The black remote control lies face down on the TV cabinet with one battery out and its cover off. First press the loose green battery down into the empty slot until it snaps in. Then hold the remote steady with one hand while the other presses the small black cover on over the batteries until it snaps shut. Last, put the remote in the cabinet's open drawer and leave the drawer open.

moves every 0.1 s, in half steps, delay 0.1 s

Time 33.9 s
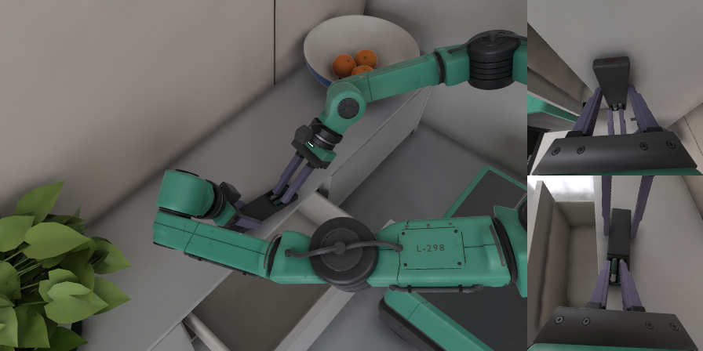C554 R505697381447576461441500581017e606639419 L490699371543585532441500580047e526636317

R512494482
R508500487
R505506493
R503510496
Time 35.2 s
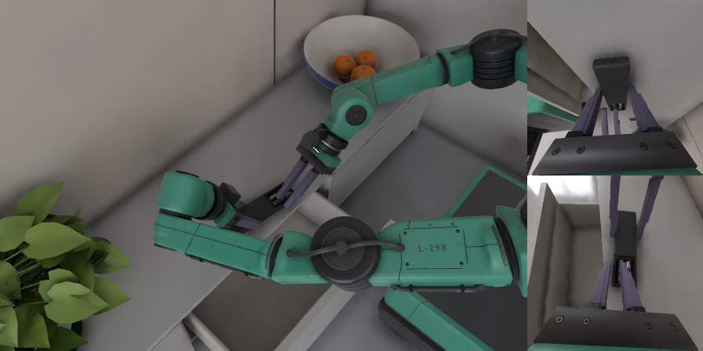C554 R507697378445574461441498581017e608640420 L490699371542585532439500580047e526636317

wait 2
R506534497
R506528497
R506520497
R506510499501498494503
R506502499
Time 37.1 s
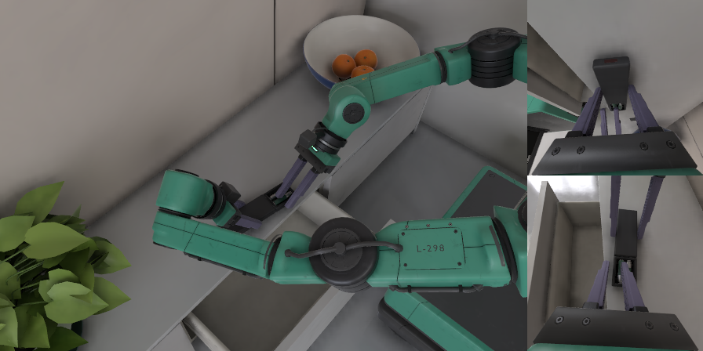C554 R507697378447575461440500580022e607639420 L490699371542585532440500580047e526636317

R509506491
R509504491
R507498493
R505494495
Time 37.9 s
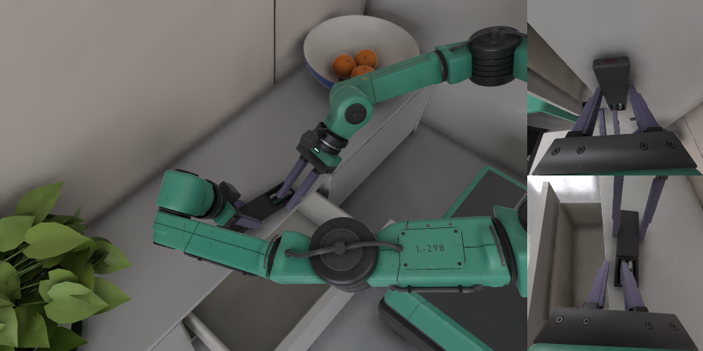C554 R507697378448576461440500580022e607638420 L490699371542585532440500580047e526636317

R504508498
R507506493
R509506493 L502498500500500500500
R509504491
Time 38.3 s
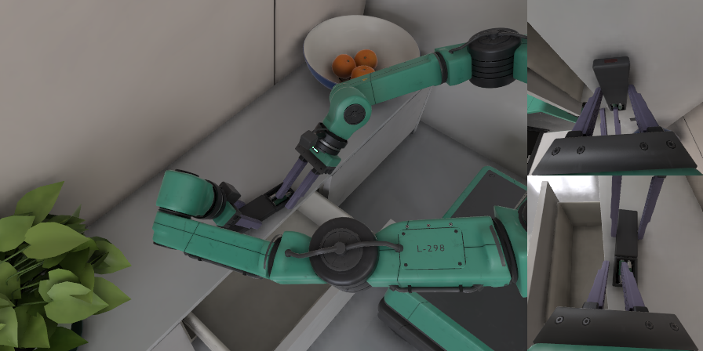C554 R507697377447575461441500580022e607639420 L490699371542585532440500580047e526636317

R507498493
R504492498
R497492504
R493494511
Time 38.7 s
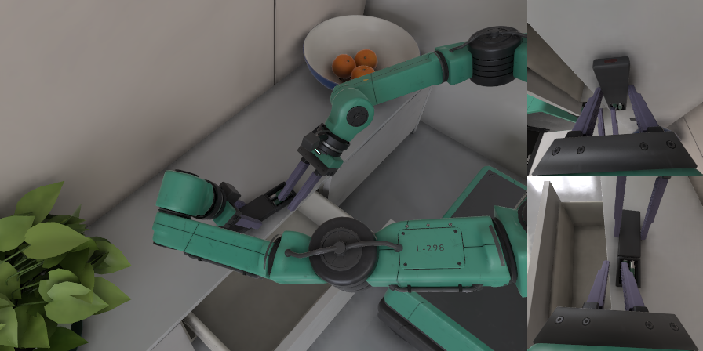C554 R508697376447576461440500580022e607638420 L490699371543585532440500580047e526636317

R495502507
R498510502
R504508498
R507506495
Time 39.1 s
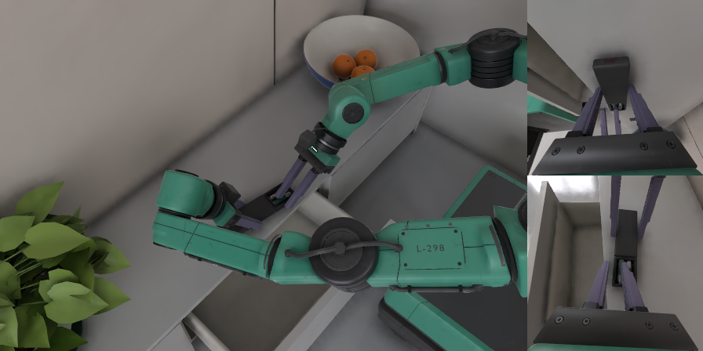C554 R507697378447576461440500580022e607639419 L490699371542585532440500580047e526636317

R509506493
R511504491
R509498493 L500496502
R504492498
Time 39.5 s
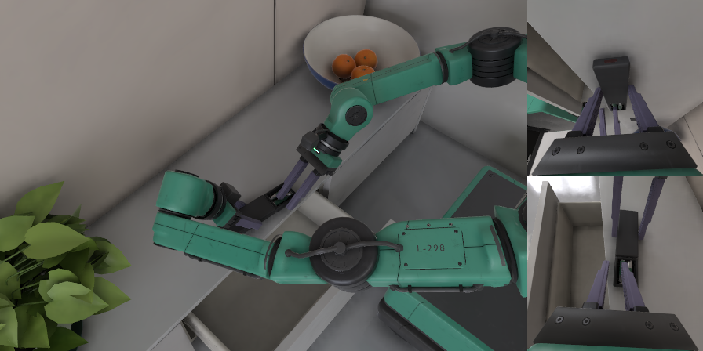C554 R508697376447575461441499580022e608638420 L490699371543585532440500580047e526636317

R498492502
R497494504
R499500504
R500504502
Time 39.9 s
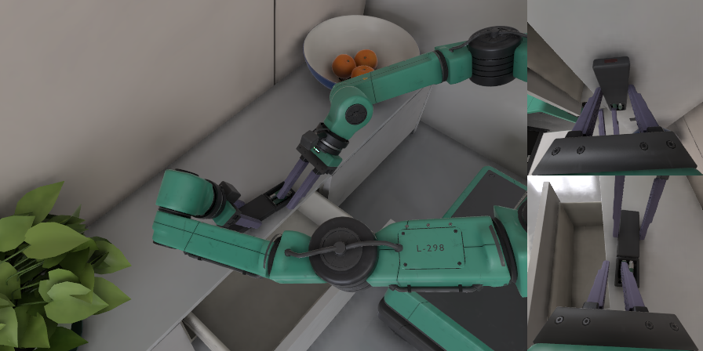C554 R508697377448576461440500580022e607638420 L490699371542585532440500580047e526636317

R502510500
R502514498
R502518500
R504520500
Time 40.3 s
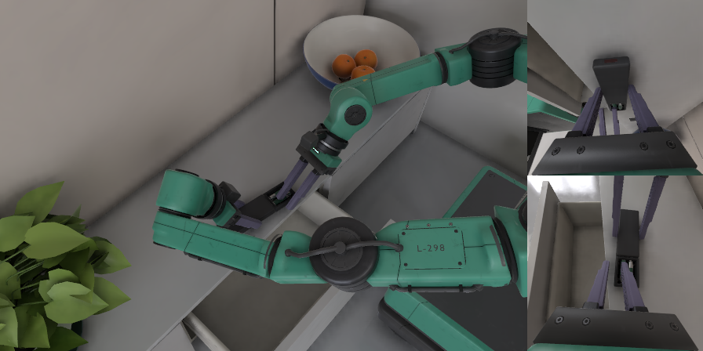C554 R507697377447575461440500580022e607639420 L490699371542585532440500580047e526636317

R504522500
hold
hold
R504514500
R504506500
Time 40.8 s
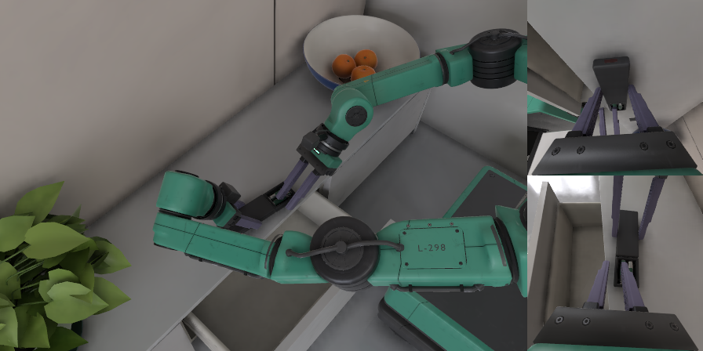C554 R507697377446574461440499580022e608639420 L490699371542585532439500580047e526636317

R504498500
R504492498
R504490498
R503494496
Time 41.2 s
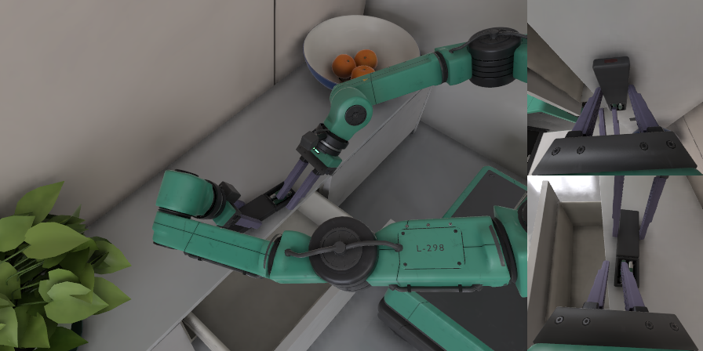C554 R508697377447576461440500580022e607638420 L490699371542585532440500580047e526636317

R504504498
R502510500
R499506504
R497504508
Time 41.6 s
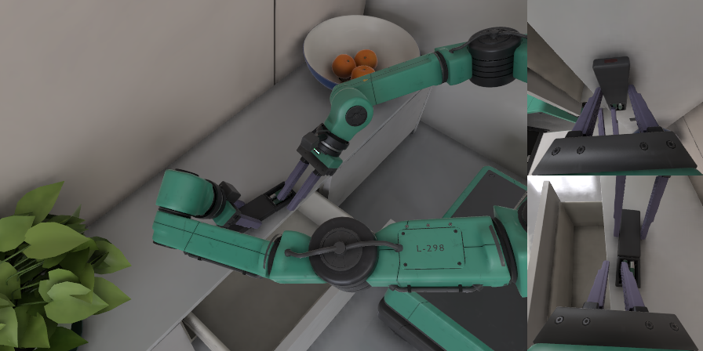C554 R508697376447576461440500580022e607639420 L490699371542585532440500580047e526636317

R493504511
R494504513
R495498509
R499492506
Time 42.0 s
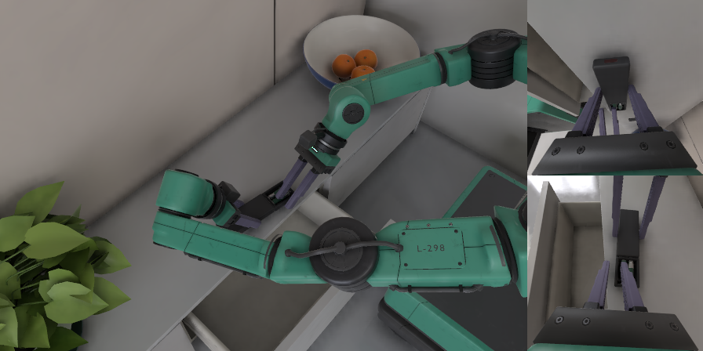C554 R507697377448575460440500580021e607639419 L489699371542585533439500579047e526636317

R506492497
R511496489
R509504491
R503510496
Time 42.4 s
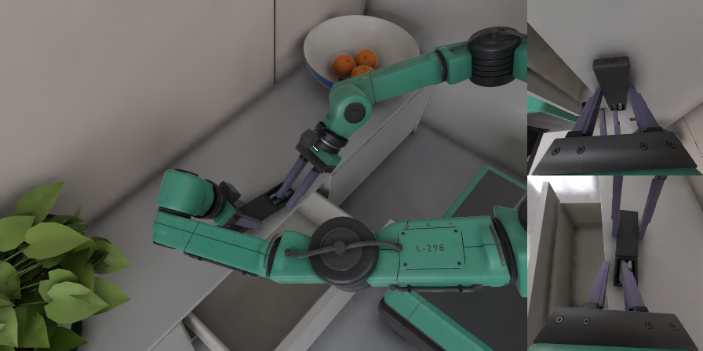C554 R508696377448576461440500580022e607638420 L490699371542585532440500580047e526636317

R498508502
R497504506
R495504509
R493504511
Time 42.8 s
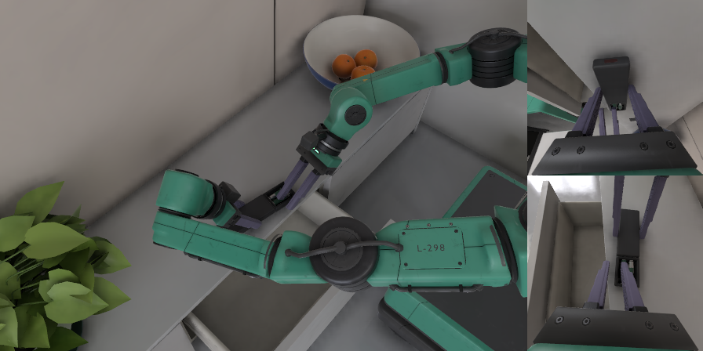C554 R507697377447575461440500580021e607639420 L489699371542585532439500580047e526636317

R495498509
R499492506
R504492498
R510496487
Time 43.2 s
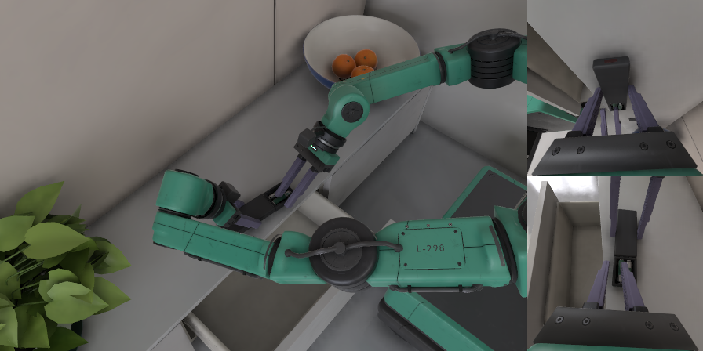C554 R507697378448576461440500580022e607639419 L490699371542585532440500580047e526636317

R509504489
R504510498
R498506502
R497504506
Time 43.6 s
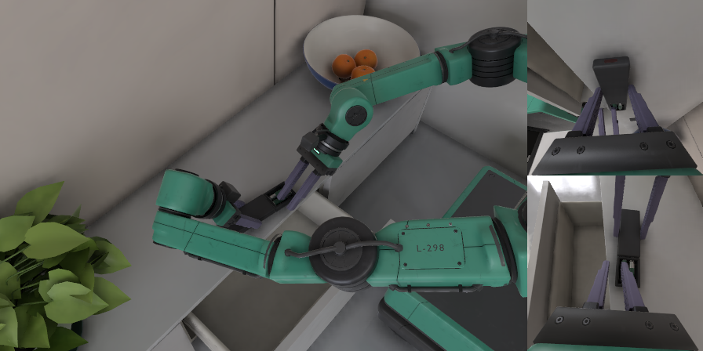C554 R508697377447575461440500580022e607639420 L490699371542585532440500580047e526636317

R495504509
R495504511
R495498509
R499492506
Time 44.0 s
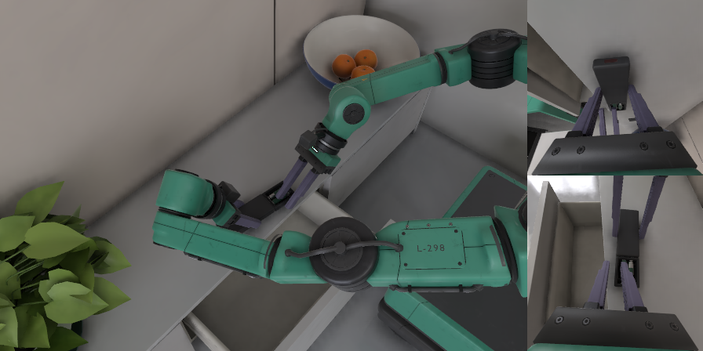C554 R507697378448575460440500580021e607639419 L489699371542585533439500579047e526636317

R504492498
R511496489
R509504489
R503508496
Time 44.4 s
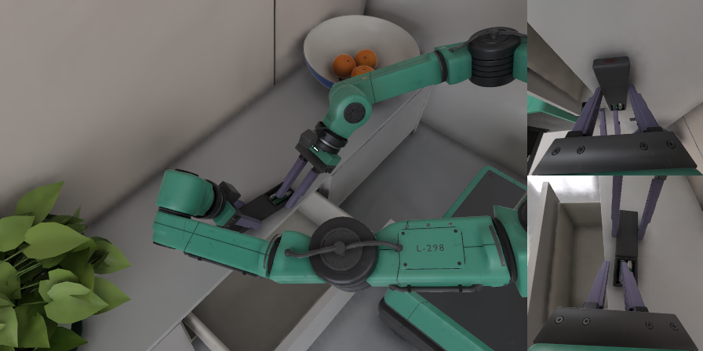C554 R508697377448576461440500580022e607638420 L490699371542585532440500580047e526636317

R498506502
R497504508
R495506509
R495504511
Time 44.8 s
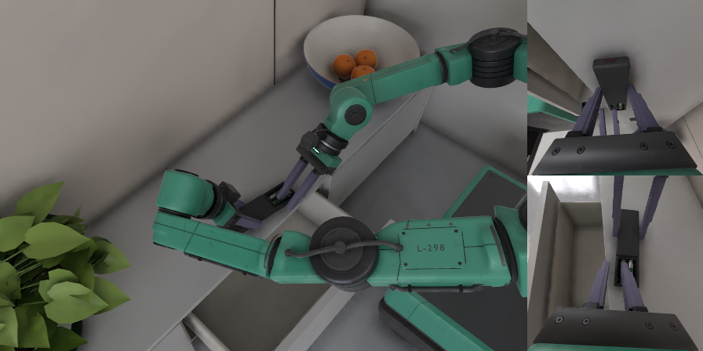C554 R507697377447575461440500580021e607639419 L489699371542585532439500580047e526636317

R495498509
R499494506
R505494495
R510494487
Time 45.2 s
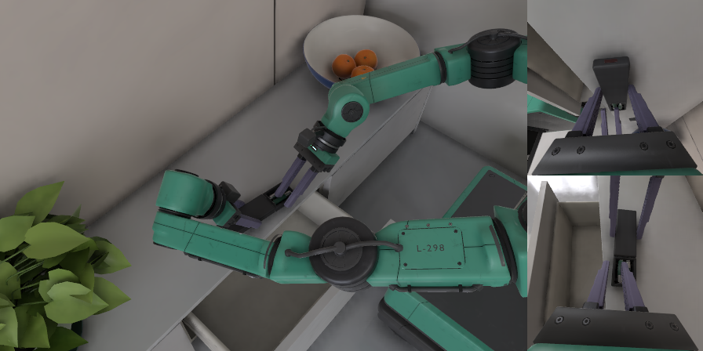C554 R507697378448576461440500580022e607639419 L490699371542585532440500580047e526636317

R509502489
R504510498
R499508504
R495504509
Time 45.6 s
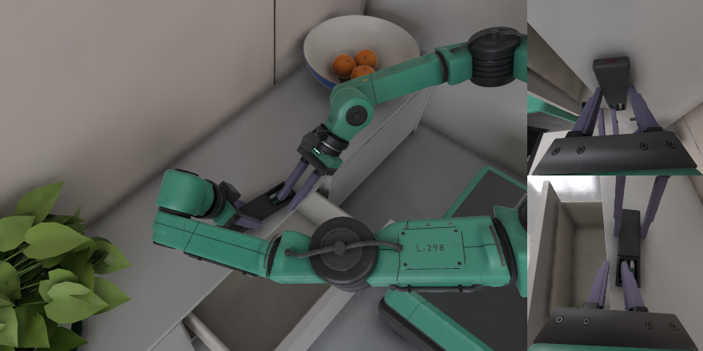C554 R508697376447576461440500580022e607639420 L490699371542585532440500580047e526636317

R493504511
R493504511
R495498509
R499492506 L506498497
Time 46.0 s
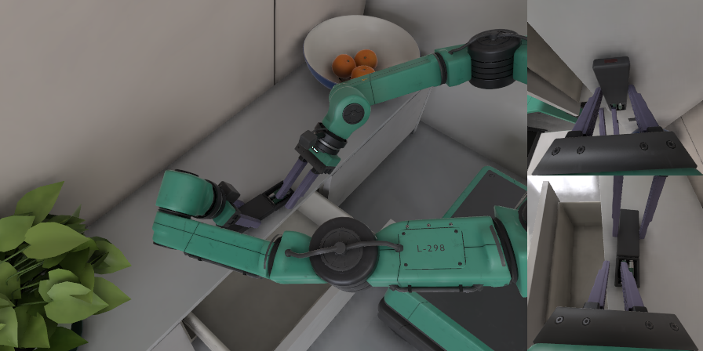C554 R507697378448575460440500580021e607639419 L489699371542585533439500579047e526636317

R506492497
R511496489
R509504489
R503508496
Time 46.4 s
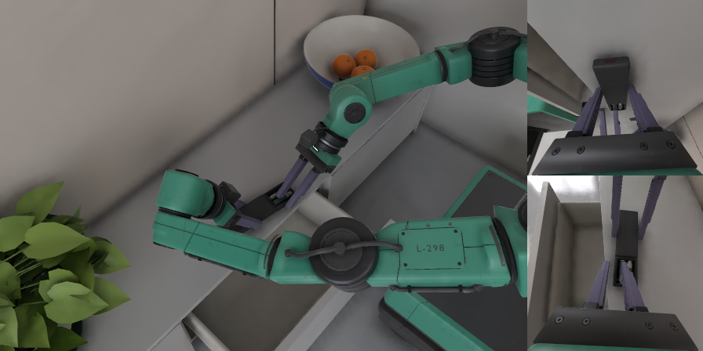C554 R508697377447576461440500580022e607638420 L490699371542585532440500580047e526636317

R498506502
R495504509
R493504511
R493504511
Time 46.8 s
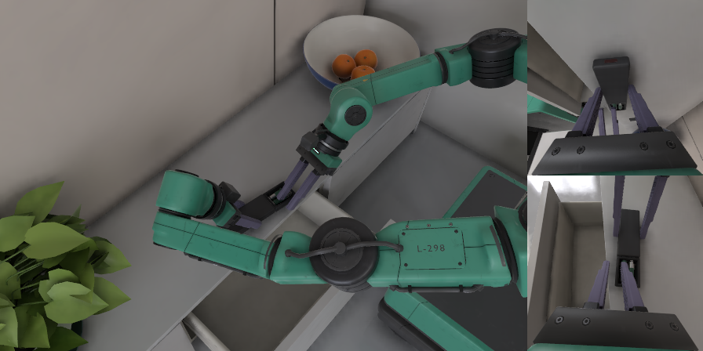C554 R507697377447575461440500580021e607639420 L489699371542585532439500579047e526636317

R495498511
R499492506
R502492500
R507494491
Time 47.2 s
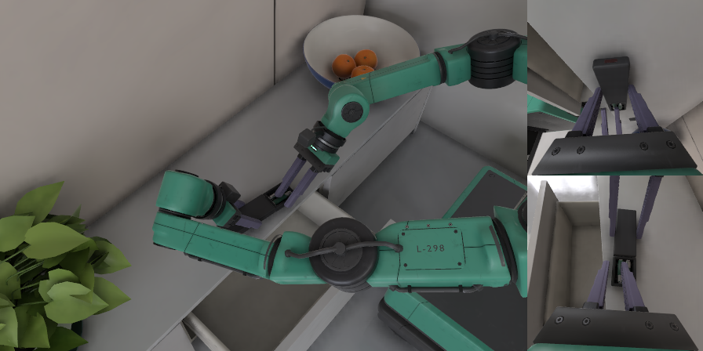C554 R507697378448576461440500580022e607638419 L490699371543585532440500580047e526636317

R507500493
R504502498
R502506500
R502510498
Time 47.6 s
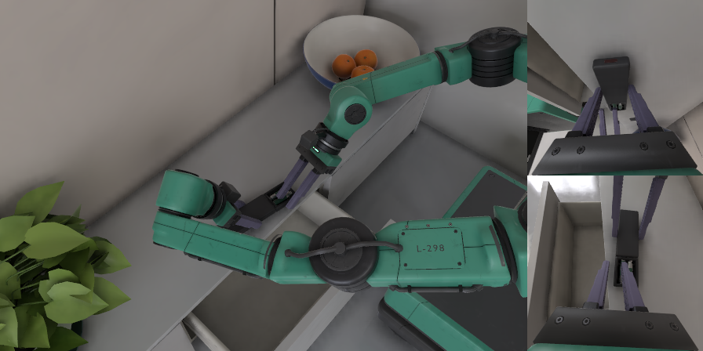C554 R507697377447576461440500580022e607639420 L490699371542585532440500580047e526636317

R502512498
R504518498
R504520498
R504522498
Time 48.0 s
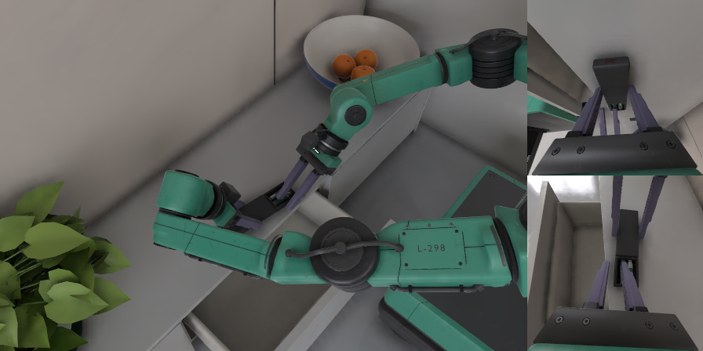C554 R507697377446575461441499580022e608639420 L490699371542585532440500580047e526636317

hold
R504522498
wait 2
R502510500
R502498500
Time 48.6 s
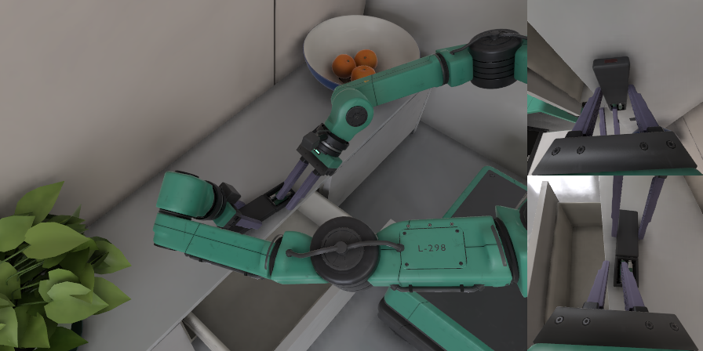C554 R507698377446575461440499580022e608639420 L490699371542585532440500580047e526636317

R502500500
R502504500
R502508500
R502510500
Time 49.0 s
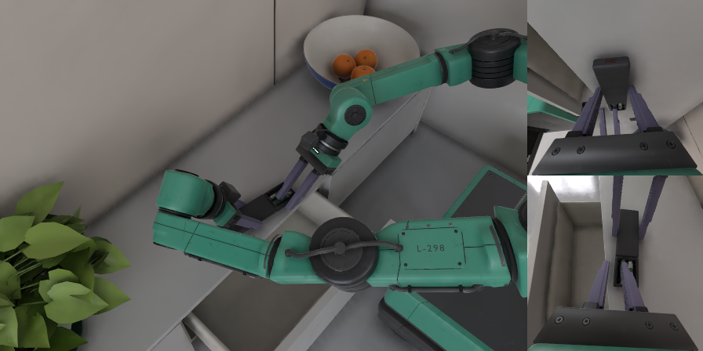C554 R507697377447575461440500580022e607639420 L490699371542585532440500580047e526636317

R502504500
R502494500
R502476502
R504458503500504500504
R510458517502514498500
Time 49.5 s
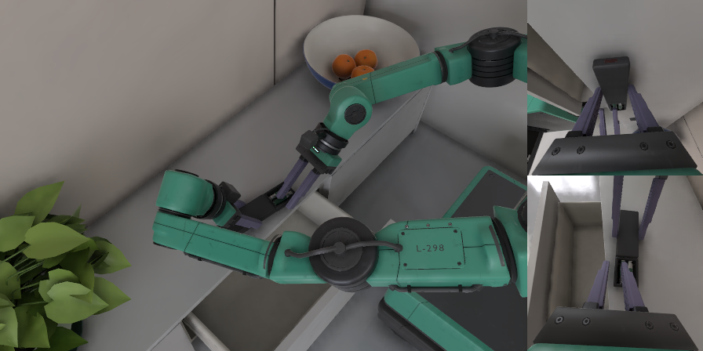C554 R507695377447576461441500581022e608637421 L490699371542585532440500580047e526636317

R518468532501526496510
R526482549503538494500e517450538
R534494560503548492506e519442536
R537500568501554492500
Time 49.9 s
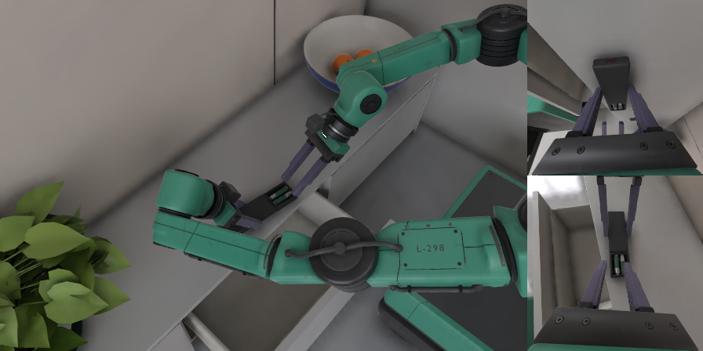C554 R511689384443578472456500590032e610629427 L490699371542585532440500580047e526636317

R537500570501556494506
R539502570501556496500
R539500568500556496507
R539500568500556500500
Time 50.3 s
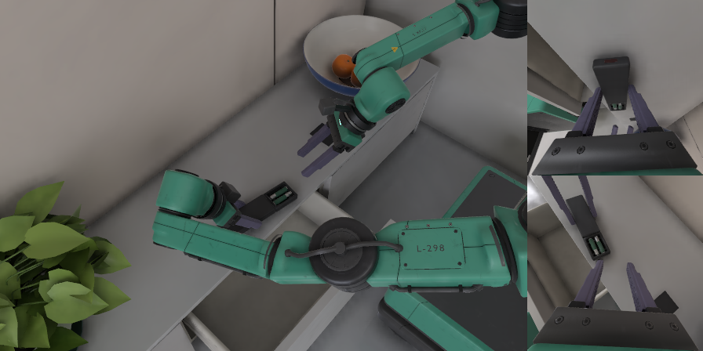C554 R520690400440580500499500600050e616617434 L490699371542585532440500580047e526636317

R539500570502556504506
R539500570503556508500
R539500568503556510505
R538500566505556509500e502500502
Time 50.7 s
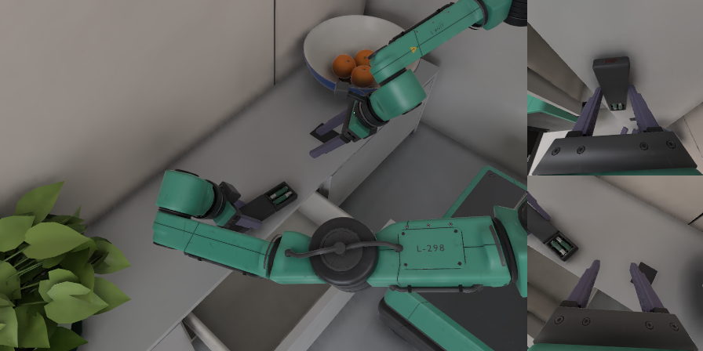C554 R527690413441578521534500594057e619615436 L490699371542585532440500580047e526636317

R538500562507552509500e496500499
R530500547507540507500
R520500530505526505500
R510500513
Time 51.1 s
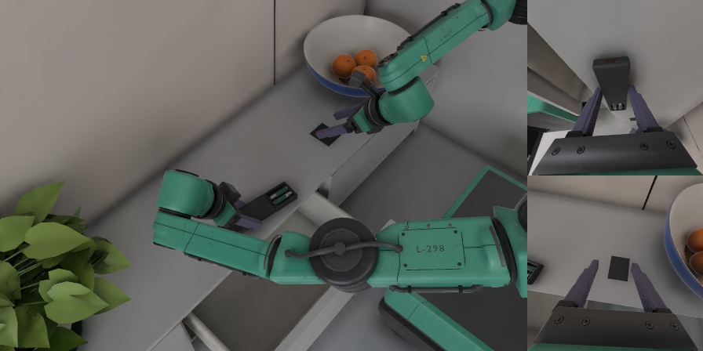C554 R535690426448572545566500575062e619616437 L490699371542585532440500580047e526636317

R504500503502504500503
hold
hold
hold
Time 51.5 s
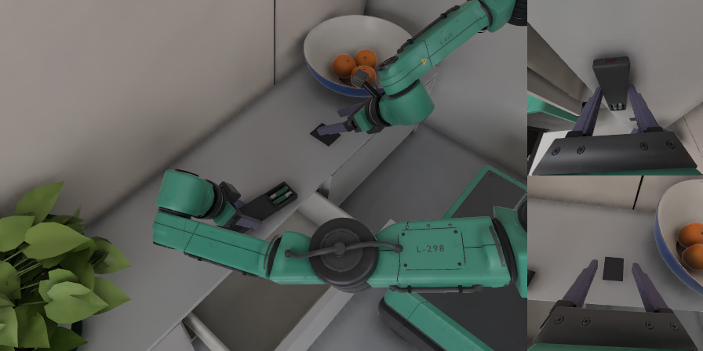C554 R535690427450572548569499573065e619616436 L490699371542585532440500580047e526636317

hold
R498508502
R495520505498500500496
R491534509
R489542511
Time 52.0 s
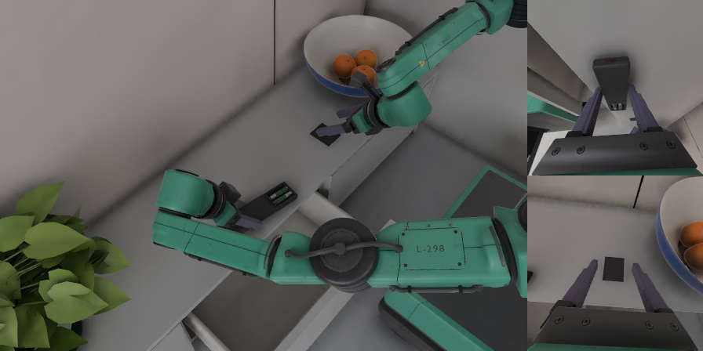C554 R535692428450572548569500573065e618617436 L490699371542585532440500580047e526636317

R491536507
R496524502
R500514502
R500508500
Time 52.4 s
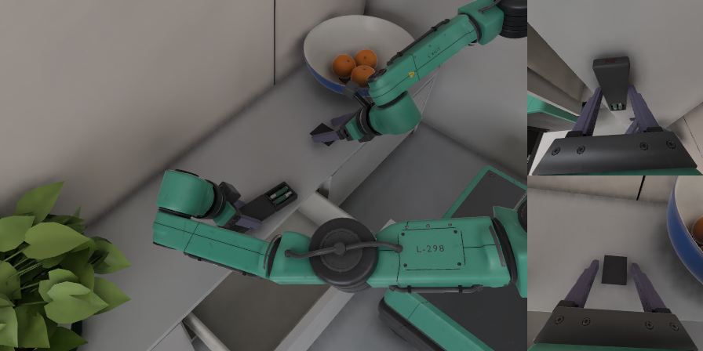C554 R533700429450572548569500573061e617622435 L490699371542585532440500580047e526636317

hold
hold
R500502500500500500460
R500502500500500500460
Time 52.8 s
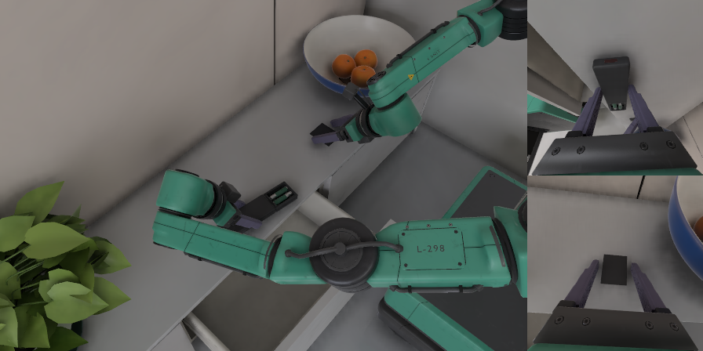C554 R533701430450572548569500573056e617622434 L490699371542585532440500580047e526636317

R500502500500500500460
R502502500500500500490
R502502500500500500490
R502502500500500500490
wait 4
R502492500
